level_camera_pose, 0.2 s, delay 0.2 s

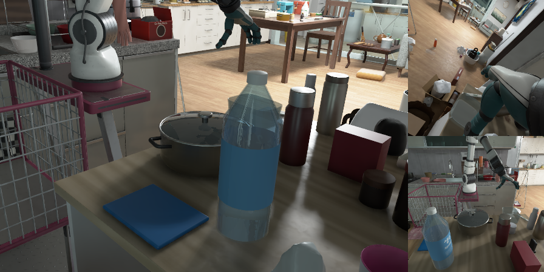R 110 211 1218, 0 100 0, 69 0 72, 96, tips 15 -37 106, 21 130 107, 4 130 108, -13 130 105. Camera 452, 2 39 92, 100 -4 0
R527553554500600500569500572096t500500500i500500500m500500500r500500500

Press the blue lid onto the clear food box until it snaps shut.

R520556531t499501501r500499500
